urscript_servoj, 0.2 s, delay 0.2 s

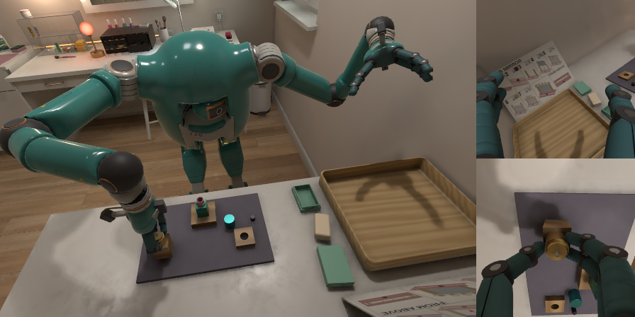R joints 105 59 -67 94 92 -94 -122, 540 -160 82, -3 -1 -100, -100 -1 3, 24, tips 0 -21 146, 12 20 147, -12 19 147. L joints 17 56 72 125 -81 79 -122, 407 437 334, 88 -41 -22, -47 -79 -40, 126, tips 0 75 145, 12 -74 147, -12 -74 147. Torso joints 377. Base. Camera 880 5 604, -74 10 -67, 18 98 -6
servoj([1.8379, 1.0256, -1.1742, 1.6395, 1.6121, -1.6461, -2.1267]) # right
rq_move(207) # right
set_thumb([0.000, -0.021, 0.146]) # right
set_index([0.012, 0.020, 0.147]) # right
set_middle([-0.012, 0.019, 0.147]) # right
servoj([0.3005, 0.9797, 1.2633, 2.1876, -1.4056, 1.3787, -2.1222]) # left
rq_move(0) # left
set_thumb([0.000, 0.075, 0.145]) # left
set_index([0.012, -0.074, 0.147]) # left
set_middle([-0.012, -0.074, 0.147]) # left
set_torso([0.377])
set_base([0.000, 0.000, 0.0000])

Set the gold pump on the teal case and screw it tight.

servoj([1.9081, 1.0336, -1.1315, 1.6231, 1.6686, -1.7327, -2.1495]) # right
rq_move(244) # right
set_thumb([0.000, 0.002, 0.136]) # right
set_index([0.012, 0.002, 0.140]) # right
set_middle([-0.012, 0.004, 0.141]) # right
